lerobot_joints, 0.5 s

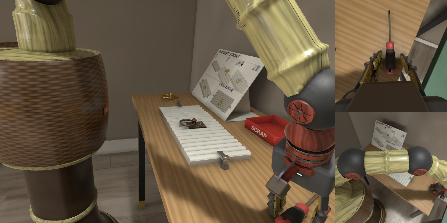R joints 34 60 21 60 29 39 -96, 695 -353 10, 24 20 -95, 63 -77 -1, 56. Torso joints 363. Base. Camera 430 -694 358, -2 93 -37, 100 3 4
{"j1.pos": 34.5, "j2.pos": 59.6, "j3.pos": 20.6, "j4.pos": 59.6, "j5.pos": 29.1, "j6.pos": 38.6, "j7.pos": -96.4, "grip.pos": 42, "t1.pos": 363.1, "forward.pos": 0.0, "left.pos": 0.0, "turn_left.pos": 0.0}

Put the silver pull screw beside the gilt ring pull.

{"j1.pos": 34.5, "j2.pos": 59.1, "j3.pos": 20.7, "j4.pos": 60.1, "j5.pos": 29.1, "j6.pos": 38.5, "j7.pos": -96.5, "grip.pos": 42, "t1.pos": 363.1, "forward.pos": 0.0, "left.pos": -0.1, "turn_left.pos": 0.0}
